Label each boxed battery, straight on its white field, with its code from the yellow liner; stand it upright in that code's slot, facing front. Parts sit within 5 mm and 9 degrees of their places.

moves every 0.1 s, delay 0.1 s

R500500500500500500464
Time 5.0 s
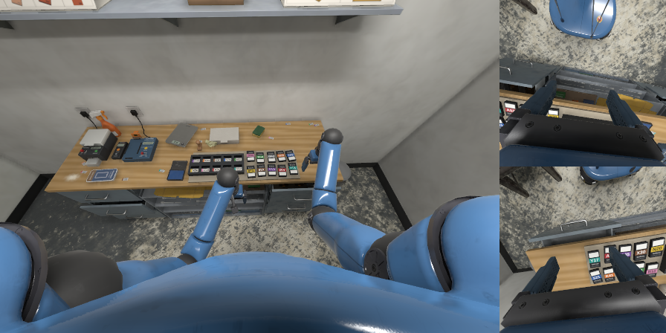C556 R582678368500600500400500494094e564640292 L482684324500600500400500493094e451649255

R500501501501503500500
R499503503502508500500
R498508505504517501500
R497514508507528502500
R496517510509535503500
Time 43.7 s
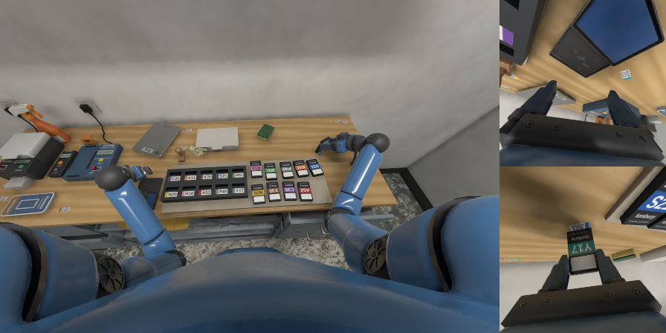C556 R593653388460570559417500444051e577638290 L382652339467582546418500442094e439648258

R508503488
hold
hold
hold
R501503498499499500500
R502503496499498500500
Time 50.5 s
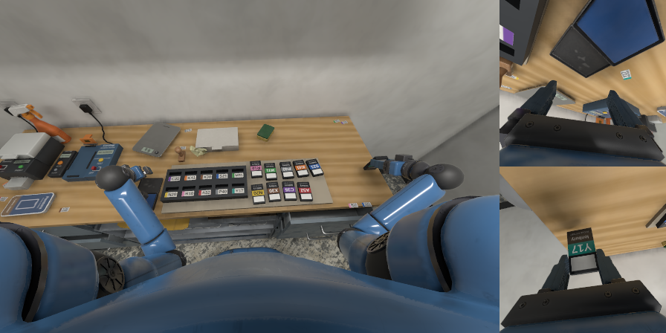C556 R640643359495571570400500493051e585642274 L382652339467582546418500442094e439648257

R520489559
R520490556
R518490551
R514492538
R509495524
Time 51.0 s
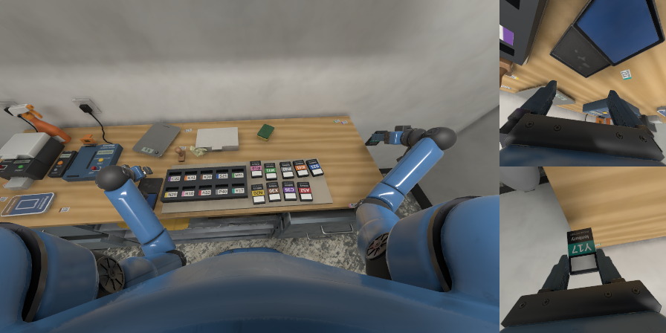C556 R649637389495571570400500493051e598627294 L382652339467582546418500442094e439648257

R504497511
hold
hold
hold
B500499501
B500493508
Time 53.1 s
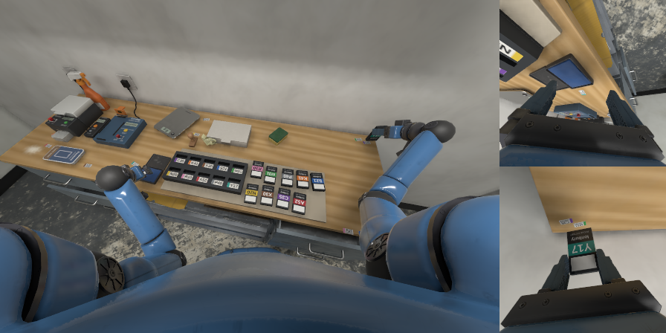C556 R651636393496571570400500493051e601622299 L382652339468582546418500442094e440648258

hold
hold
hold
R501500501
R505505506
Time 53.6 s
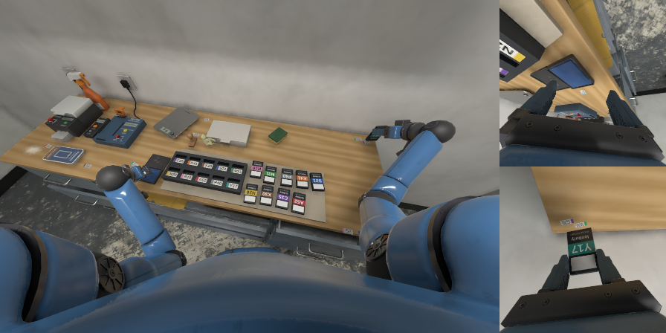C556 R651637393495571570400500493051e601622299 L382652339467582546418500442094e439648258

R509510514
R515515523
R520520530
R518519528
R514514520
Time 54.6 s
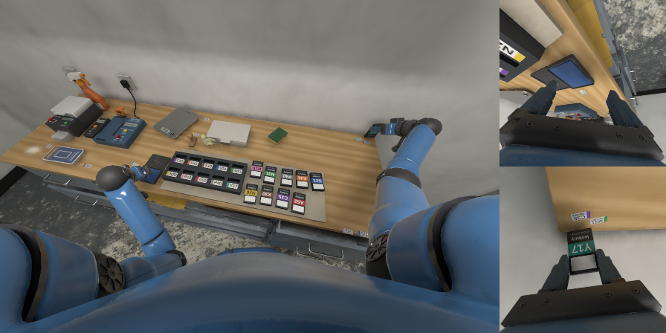C556 R661648409495571570400500493051e609605309 L382652339467582546418500442094e439648258

R503506500501501500500
R504509500
R503511500500501500500
R501509500
R500506500
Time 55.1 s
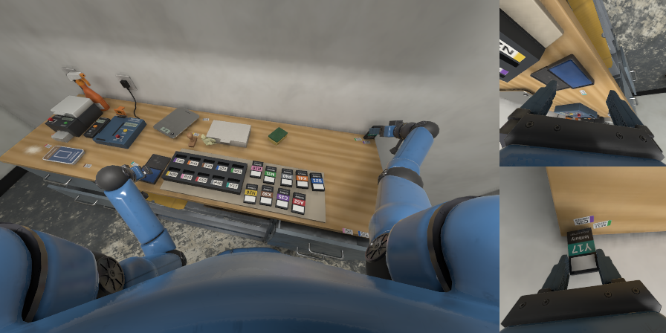C556 R662652409496570571400500495051e609604310 L382652339467582546418500442094e439648257

R500504500
R500503499
R500503498
R500503497
R500503496
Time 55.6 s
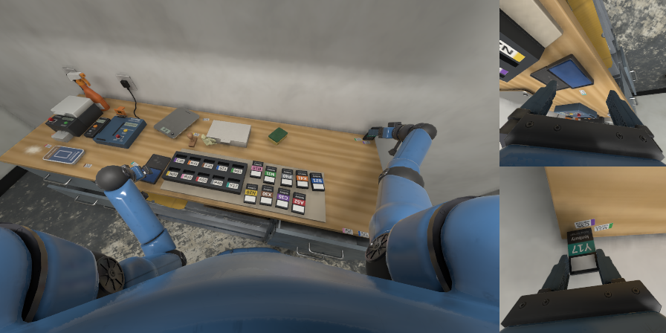C556 R663653409496570571400500495051e610604310 L382652339467582546418500442094e439648258

R500503496
R500503496
R500503495
R501503494499501500500
R501503492499502500500
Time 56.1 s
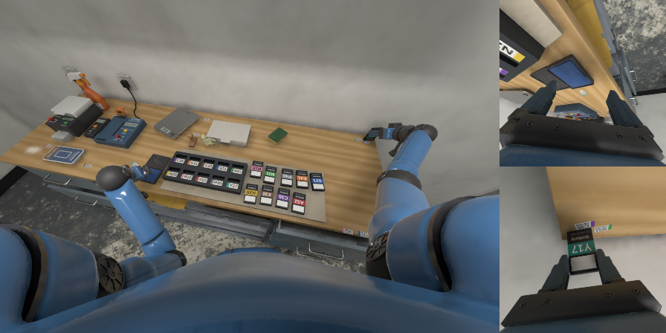C556 R663653407497570572400500495051e609606308 L382652339467582546418500442094e439648258

R500503488499504500500
R500503484499506500500
R500503479498507500500
R500503474498508500500
R498503472499509500500
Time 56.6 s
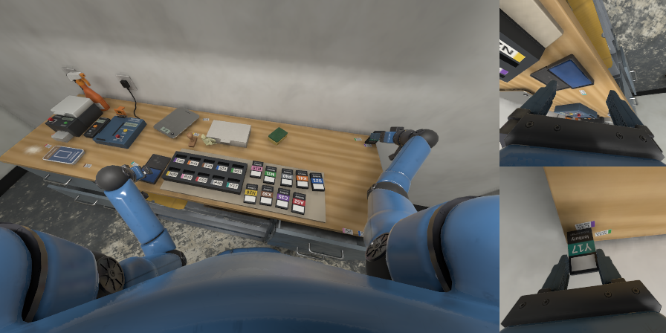C556 R663653401503570572400500504051e605616302 L382652339467582546418500442094e439648258

R497503472499509500500
R497503472499508501500
R496503472499507501500
R495503473498506501500
R494503473498506501500
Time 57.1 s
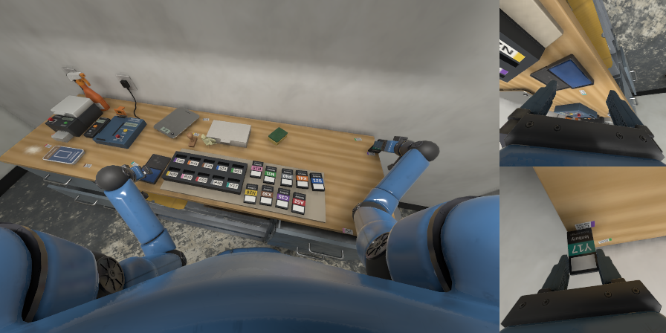C556 R662653386514569571402500519051e596630291 L382652339467582546418500442094e439648258

R494503473499505501500
R493503473499505501500
R493503473499504501500
R492503473499504501500
R492503473
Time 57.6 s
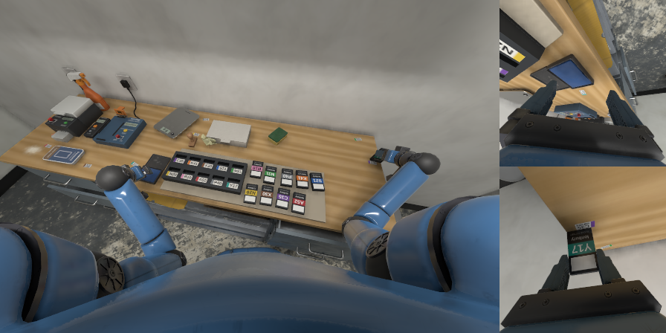C556 R658653372520569569404500528051e589638282 L382652339467582546418500442094e439648258

R492503473498502501500
R491503473498502501500
R491503473499502501500
R491503474499502501500
R491503476
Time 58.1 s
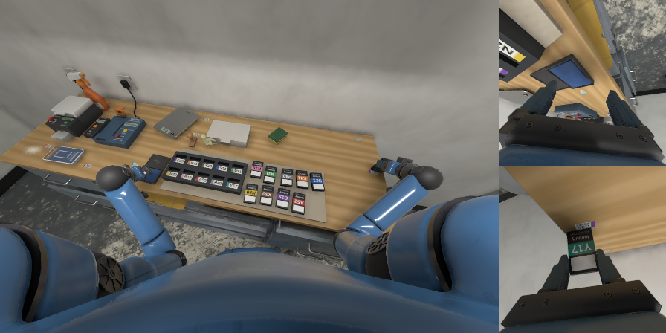C556 R654653357523570568405500532051e581643273 L382652339467582546418500442094e439648258

R493503481
R495503487
R498503493
hold
R500503498
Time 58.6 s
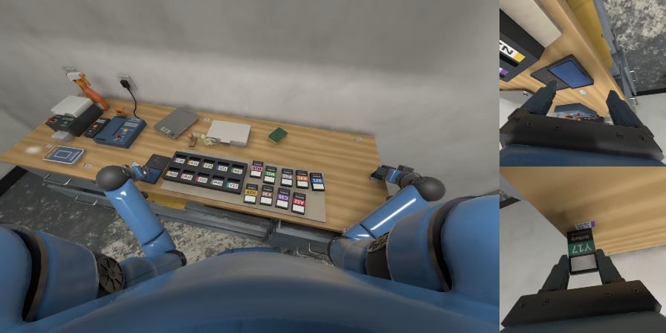C556 R651653349524570568406500533051e577645268 L382652339467582546418500442094e439648258

hold
hold
R499503497
R499503495
R497503491
R494503485
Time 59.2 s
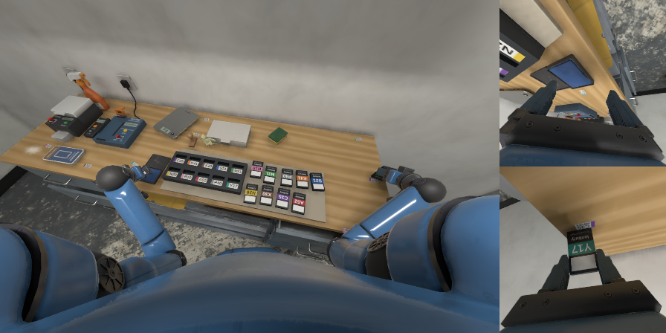C556 R651653348524570568406500533051e577645267 L382652339467582546418500442094e439648258

R492503479
R491503476
R491503475
R491503474
R491503474499499501500
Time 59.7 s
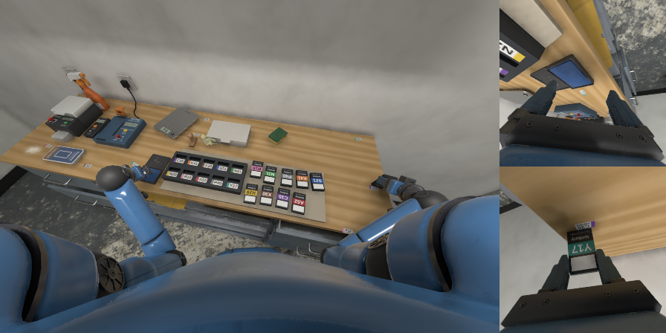C556 R647653338524570568406500533051e571647262 L382652339467582546418500442094e439648258

R490503474
R491503474498499501500
R491503474498498501500
R491503474499497501500
R491503474499497501500
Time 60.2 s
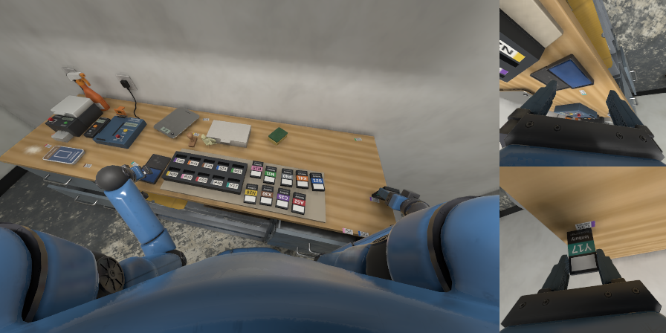C556 R642653324522570568405500531051e564649256 L382652339467582546418500442094e439648258

R492503474498497501500
R492504474498497501500
R492504474
R492503473498498501500
R493504473498497501500
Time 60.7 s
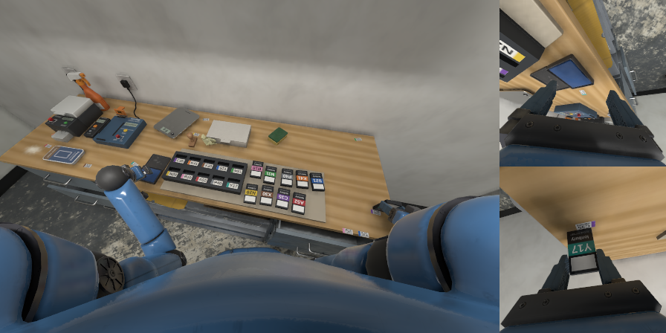C556 R637653309519569570403500526051e558649253 L382652339467582546418500442094e439648258

R494504474
R493504474498498501500
R493504475498497501500
R495504480
R497504487498499501500
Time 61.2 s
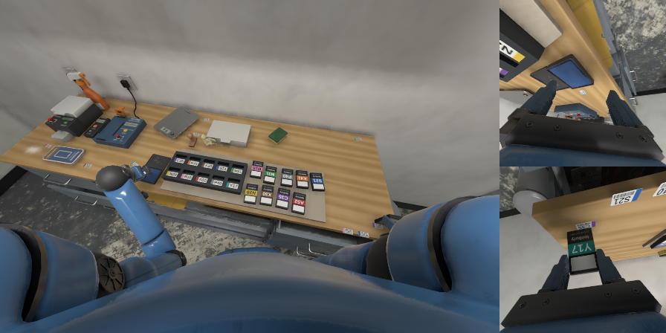C556 R634653295515569571402500521051e555649253 L382652339468582546418500442094e439648258

R498504493
hold
hold
R500504498
R500504497
R499504492
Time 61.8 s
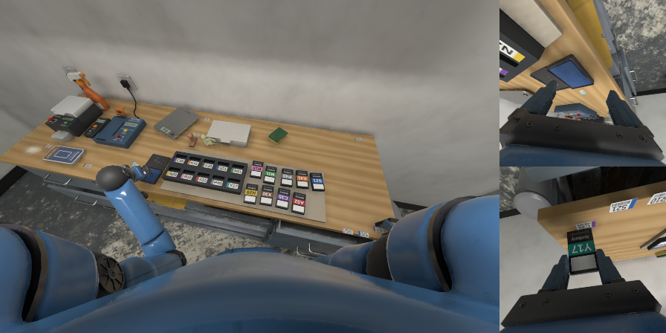C556 R634653293515569571402500520051e554649253 L382652339467582546418500442094e439648257

R497504487498499501500
R497504485
R497504486
R497504488
R498504491
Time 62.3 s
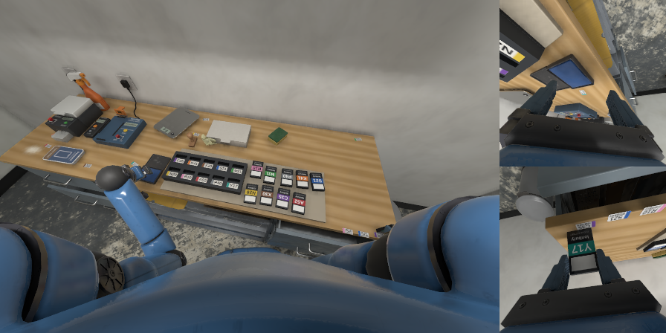C556 R633653287514569571402500519051e554649253 L382652339467582546418500442094e439648258

R499504494
hold
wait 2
R500504500
R500504502
R501501504
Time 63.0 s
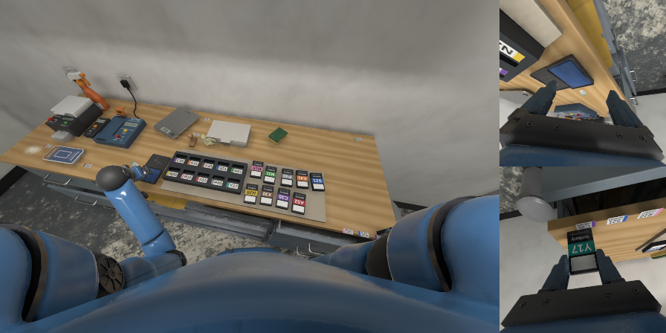C556 R632653285514569571402500519051e554649253 L382652339468582546418500442094e439648258

R501497505
R501491504
R500487501
R499491500
hold
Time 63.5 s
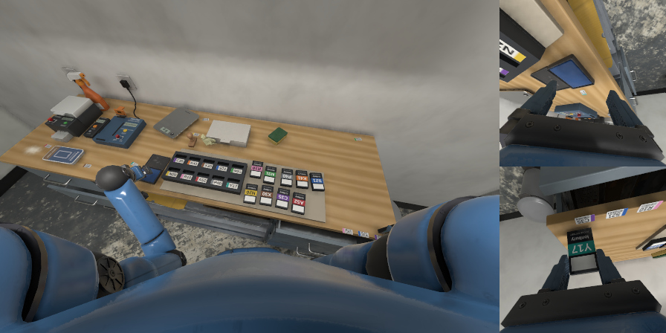C556 R632650287513571570402500519051e556649252 L382652339467582546418500442094e439648257

R500499500
hold
R501500501
R501500508
R502499518500499500500
R505499533500498500500
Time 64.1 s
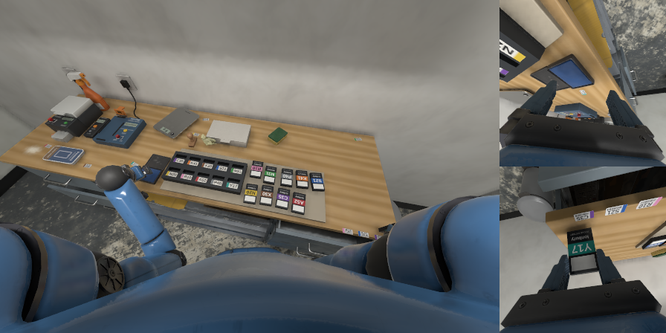C556 R632649288513570570402499519051e556649253 L382652339467582546418500442094e439648258

R507500547500497500500
R508500555500497499500
R508499559500497499500
R509498560500496500500
R509498560500496500500
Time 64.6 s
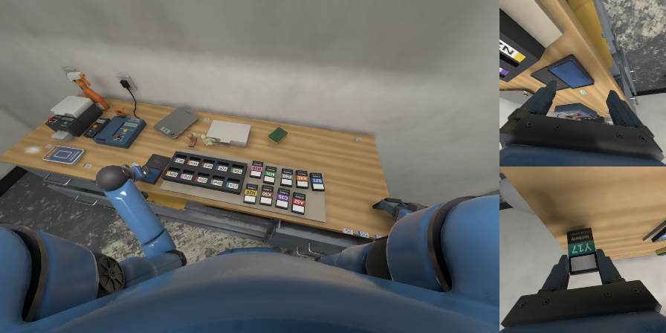C556 R636649314510571570401500514051e564649255 L382652339467582546418500442094e439648257

R509498560500497500500
R509498560501497500500
R509498561501496500500
R509498560500497500500
R509498560500497499500
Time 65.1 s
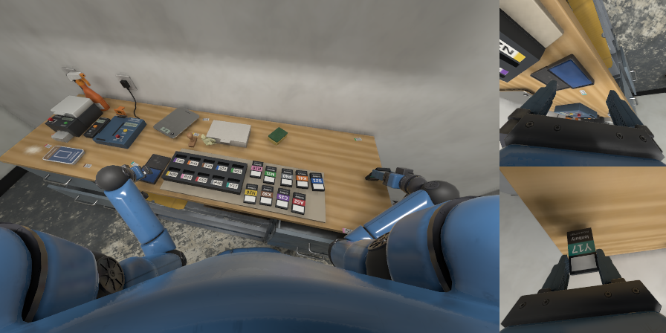C556 R640649348504571570400500507051e579645268 L382652339467582546418500442094e439648258

R509498560501497499500
R509498561501496500500
R509498560500496500500
R509498560500497500500
R509498560501497500500
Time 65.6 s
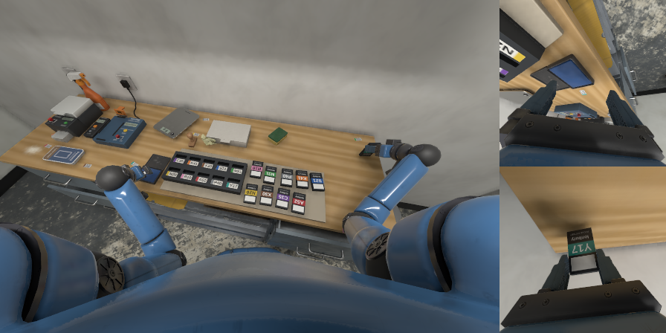C556 R645648381499571570400500499051e591634288 L382652339467582546418500442094e439648257

R509498557501497499500
R508498551501497499500
R506498538
R505498523
R503498510500500500500
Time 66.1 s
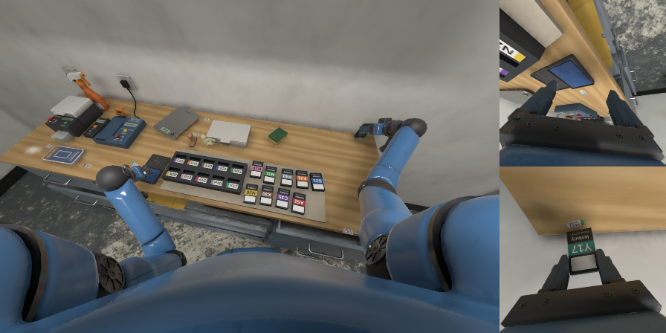C556 R648648409496571571400500494051e600615307 L382652339467582546418500442094e439648257

hold
hold
R501500499
hold
R501503501
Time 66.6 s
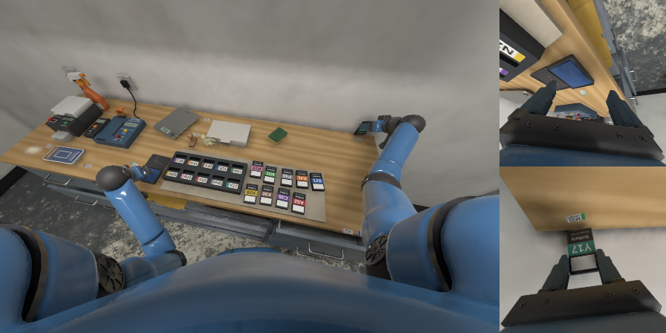C556 R649648413496571571400500494051e601612310 L382652339467582546418500442094e439648258

R501507502
R501510502
R501511501
R500509500
R500506500
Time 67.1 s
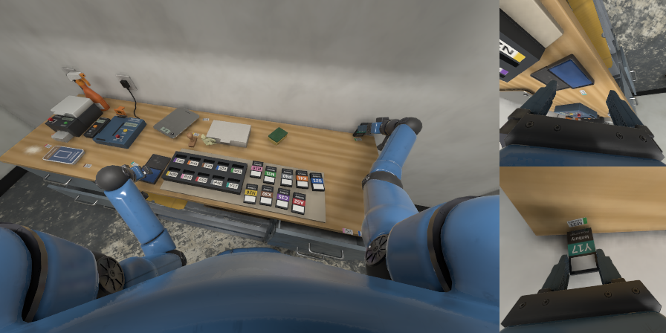C556 R649652414495571571400500494051e602611310 L382652339467582546418500442094e439648257

R500504500
R500504499
hold
R500504498
R500504496
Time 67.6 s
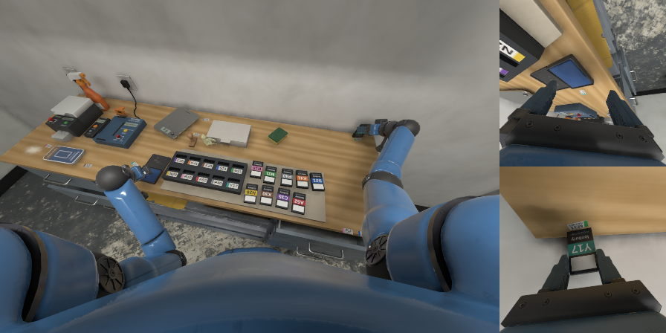C556 R650653414496570571400500494051e602611310 L382652339467582546418500442094e439648258

R500504495
R500504495
R500504496
R500504495
R500504492
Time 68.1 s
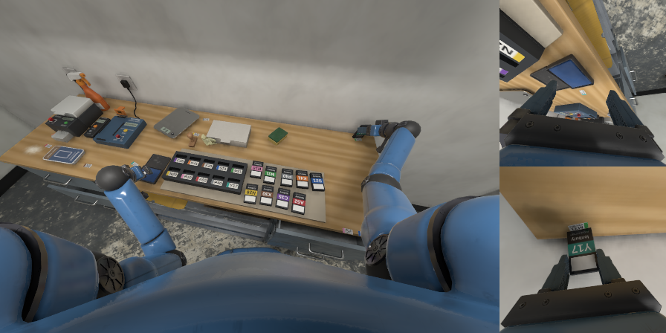C556 R650653413496570572400500494051e601613309 L382652339467582546418500442094e439648258

R500504487
R501504482
R501504477
R501504473
R501504472
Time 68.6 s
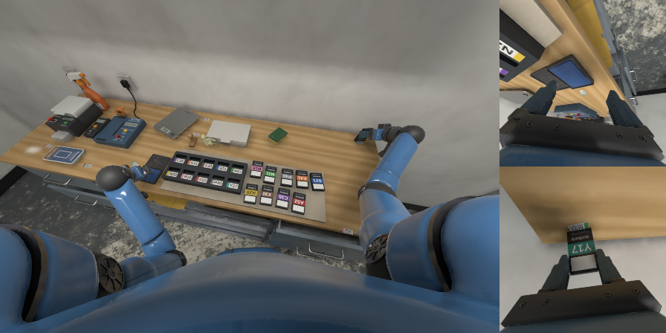C556 R650653406496570572400500494051e600619303 L382652339467582546418500442094e439648258

R502504472
R502504472
R502504471
R502504471
R501504472
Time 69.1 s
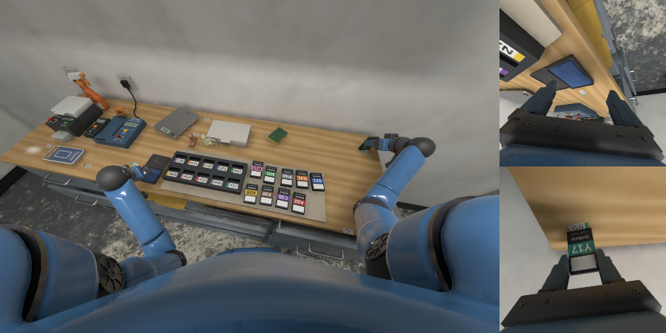C556 R651653390496570572400500494051e597628294 L382652339467582546418500442094e439648258

R501504472
R501504472
R502504472
R502504471
R501504471
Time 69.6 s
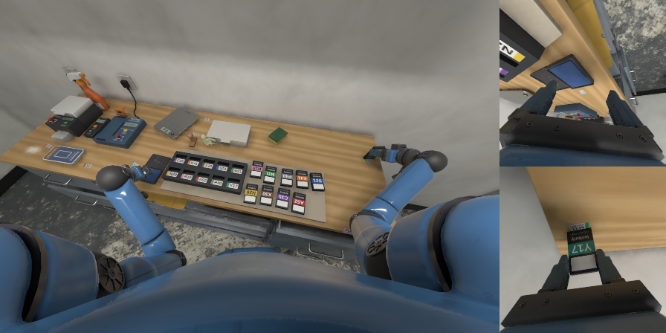C556 R652653375496570572400500494051e595634285 L382652339467582546418500442094e439648258

R501504472
R502504472
R502504472
R502504472
R501504473
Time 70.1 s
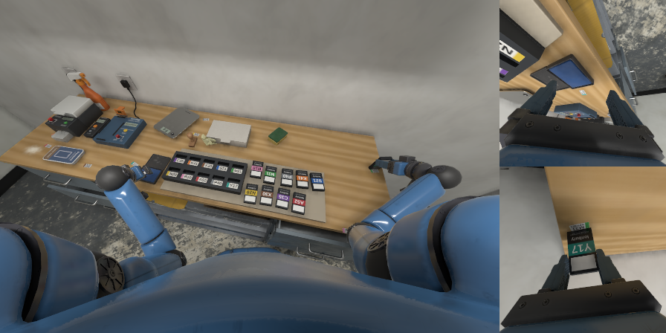C556 R653653361496570572400500494051e592638277 L382652339467582546418500442094e439648258

R501504479
R501504485
R500504492
hold
hold
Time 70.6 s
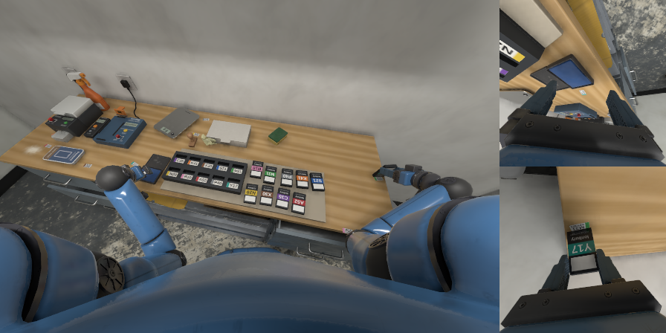C556 R654653351496570572400500494051e591640273 L382652339467582546418500442094e439648258

R500504498498499500500
R500504496498498500500
R501504490498496500500
R501504485
R502503480499503500500
R503503477499510500500
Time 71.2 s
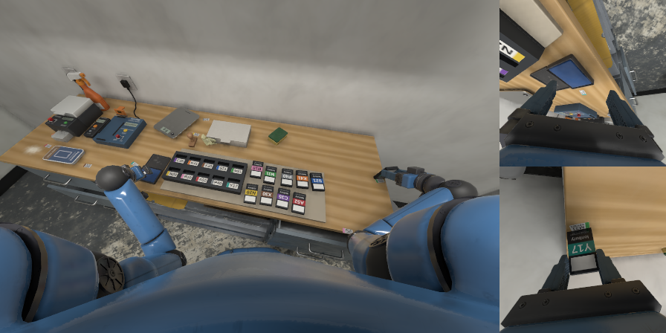C556 R654653349493570571400500490051e592640271 L382652339468582546418500442094e439648258

R502504479498516500500
R501504481498519500500
R498504479498514500500
R496504475498508500500
R496504473
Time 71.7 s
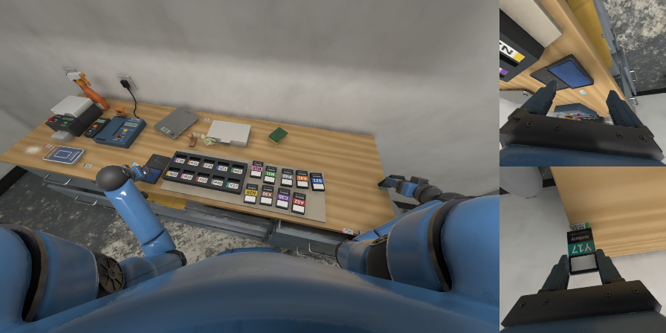C556 R655653337511569571401500515051e582645265 L382652339467582546418500442094e439648258

R495504472
R495504473498501501500
R495504473
R494504473
R494504473
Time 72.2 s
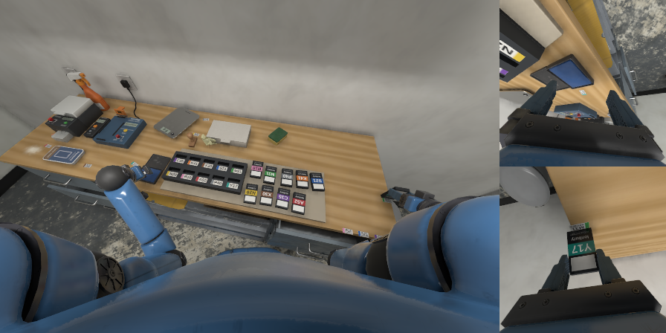C556 R652653323514569571402500519051e575647259 L382652339467582546418500442094e439648258

R494504473
R494504473498501500500
R494504473
R494504473
R494504473498500501500
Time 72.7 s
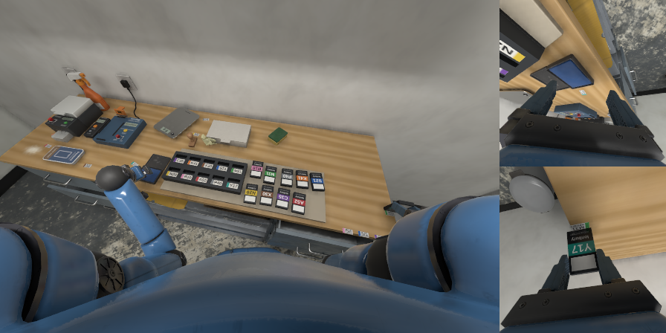C556 R649653308515569571402500521051e570648255 L382652339467582546418500442094e439648258

R495504473
R495504473
R494504475
R495504480498501500500
R497504487
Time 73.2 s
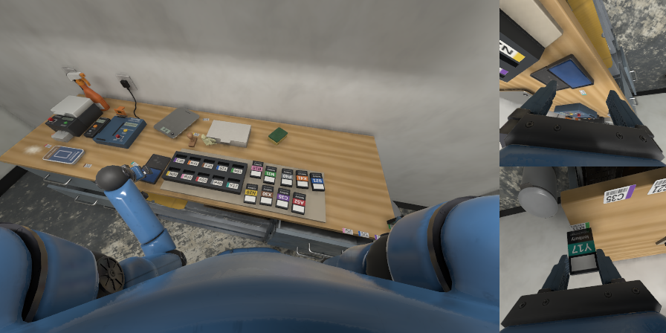C556 R646653294515569571402500520051e566649253 L382652339467582546418500442094e439648258

R499504493
hold
hold
R499504498
R499504496
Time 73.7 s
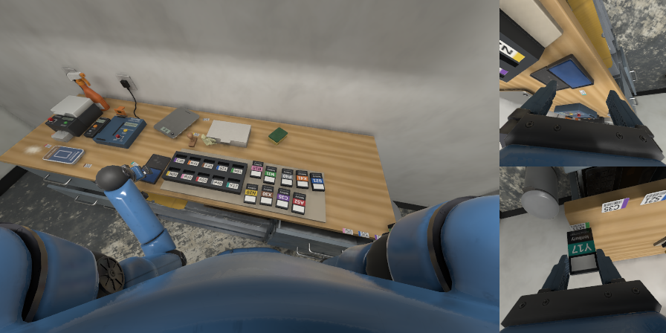C556 R646653291516569571402500521051e565649252 L382652339467582546418500442094e439648257

R498504491498499501500
R497504486
R497504485498499500500
R497504486
R498504488
